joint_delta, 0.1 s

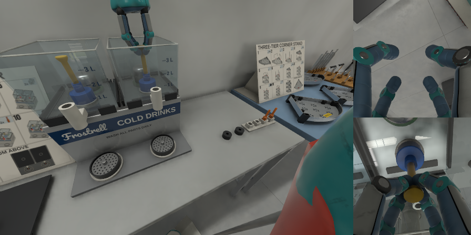R joints 82 49 -70 92 93 -95 -143, 486 -200 1040, -4 -5 -100, -93 -37 6, 7, tips 0 -8 123, 9 0 123, 0 12 123, -11 0 122. L joints 93 105 -122 135 -99 57 -45, 272 428 943, 1 0 -100, 0 -100 0, 45, tips 0 30 123, 29 0 123, 0 -29 123, -29 0 123. Torso joints 500. Base. Head -38 40. Camera 143 -52 1104, 60 -47 -64, -62 -79 0

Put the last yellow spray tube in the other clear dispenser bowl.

R495500499501496504499493t500509495i484503490m500482489r513503492 L500500500500500500500501i501500500m500499500r499500500 B500500500
